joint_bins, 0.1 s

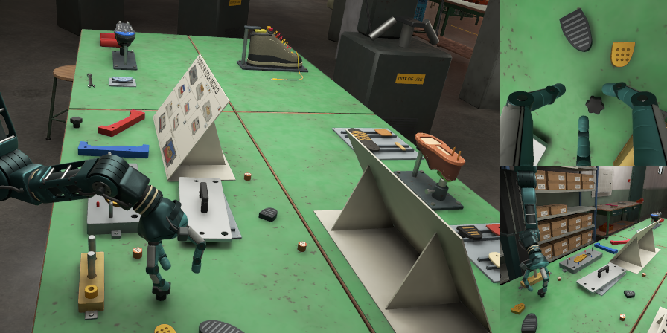R joints 44 12 101 22 -61 149, 458 -313 83, 23 -19 -95, -93 26 -28, 66, tips 0 -41 152, 36 21 153, -36 21 152. Torso joints 773. Base. Camera 204 -1108 746, 40 80 -44, 91 -39 11

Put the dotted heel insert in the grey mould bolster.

135 140 110 126 121 130 114 128 128 128 128 128 128 128 128 128 128 128 128 128
